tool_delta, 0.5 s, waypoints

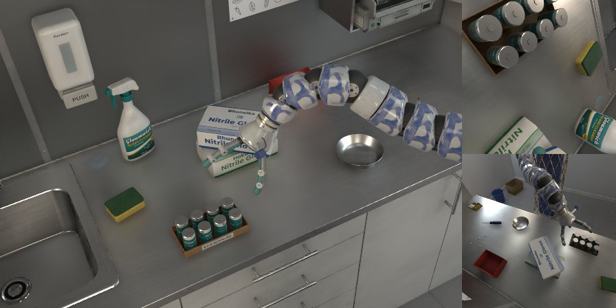R -68 1033 1053, -61 76 -20, -72 -43 55, 142, tips 0 -88 143, 76 44 143, -76 44 143. Camera 1184, -5 68 73, 100 7 0

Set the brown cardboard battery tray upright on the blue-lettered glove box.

R527460533504515512500t500501500i500500500m499500500
